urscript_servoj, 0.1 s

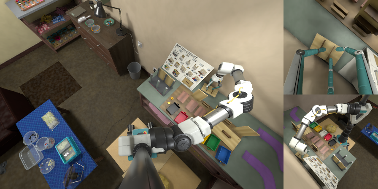R joints -53 113 15 53 -63 70 105, 453 -742 78, -14 -14 -98, 65 74 -19, 42, tips 0 -27 199, 24 13 200, -24 13 200. Torso joints 351. Base. Camera 74 -30 1053, 36 -2 -93, -9 -100 -1
servoj([-0.9298, 1.9794, 0.2584, 0.9173, -1.0953, 1.2130, 1.8247])
rq_move(194)
set_thumb([0.000, -0.027, 0.199])
set_index([0.024, 0.013, 0.200])
set_middle([-0.024, 0.013, 0.200])
set_torso([0.351])
set_base([0.000, 0.000, 0.0000])

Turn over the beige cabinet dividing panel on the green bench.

servoj([-0.9959, 1.9902, 0.2763, 0.8824, -1.0589, 1.1774, 1.8011])
set_thumb([0.000, -0.027, 0.200])
set_index([0.024, 0.014, 0.200])
set_base([0.000, 0.000, 0.0002])
